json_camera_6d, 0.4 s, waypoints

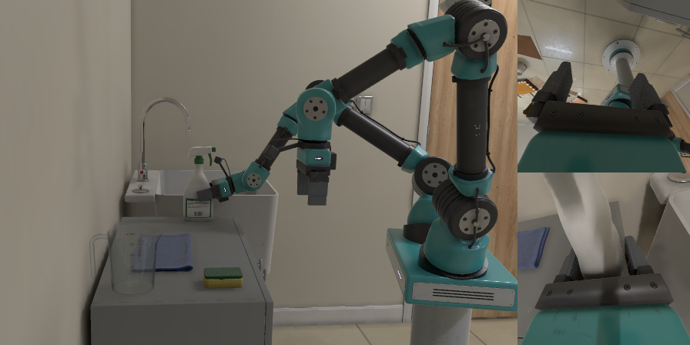R -209 76 2028, -96 27 -11, -16 -17 97, 62. L 114 48 1230, -4 98 17, -15 -18 97, 92. Camera 529, 4 -98 -17
{"right": {"position": [-0.209, 0.076, 2.028], "rotation": [-0.245, -0.948, -0.202, -0.156, -0.167, 0.973], "gripper": 0.062}, "left": {"position": [0.114, 0.048, 1.230], "rotation": [-0.988, -0.010, -0.153, -0.149, -0.176, 0.973], "gripper": 0.092}}

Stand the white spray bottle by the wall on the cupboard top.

{"right": {"position": [-0.209, 0.076, 2.028], "rotation": [-0.244, -0.948, -0.203, -0.156, -0.168, 0.973], "gripper": 0.050}, "left": {"position": [0.114, 0.048, 1.230], "rotation": [-0.988, -0.010, -0.153, -0.149, -0.176, 0.973], "gripper": 0.092}}
